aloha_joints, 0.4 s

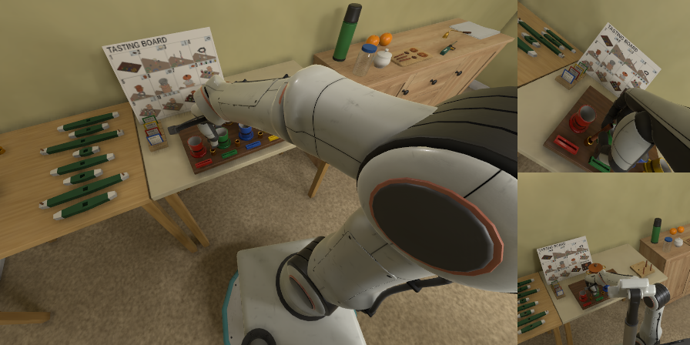R joints -26 -7 124 -24 26 16, 540 228 95, 7 1 -100, 96 29 7, 0, tips 24 51 154, 26 79 156, 9 64 89, -14 60 80, -31 60 72. Torso joints 358. Base. Camera 12 145 614, 57 -10 -82, -17 -99 0
[-0.453, -0.114, 2.170, -0.419, 0.460, 0.278, 0.00, 0.024, 0.051, 0.154, 0.026, 0.079, 0.156, 0.009, 0.064, 0.089, -0.014, 0.060, 0.080, -0.031, 0.060, 0.072, 0.358, 0.000, 0.000, 0.000]

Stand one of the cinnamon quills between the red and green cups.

[-0.449, -0.110, 2.180, -0.406, 0.441, 0.282, 0.00, 0.025, 0.056, 0.152, 0.026, 0.075, 0.154, 0.009, 0.064, 0.090, -0.014, 0.060, 0.080, -0.030, 0.059, 0.072, 0.358, 0.000, 0.000, 0.000]
